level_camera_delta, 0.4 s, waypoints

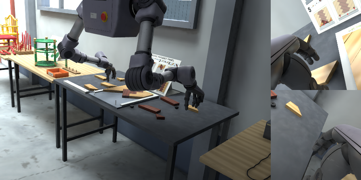R 330 468 1245, 0 100 0, 73 0 68, 56, tips 15 11 124, 24 82 125, 5 82 125, -11 40 66, -27 38 59. L -154 530 1902, 5 99 10, -46 11 -88, 57, tips 15 -11 125, 24 -82 125, 5 -83 125, -11 -40 66, -27 -38 59. Base. Camera 613, 2 30 95, 100 -7 0

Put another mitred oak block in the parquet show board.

R500500500500500500501t500500500i500500500m500499500r500500500l500500500 L478507554496524502500t500500500i500500500m500500500r500500499l500500500 B500500500
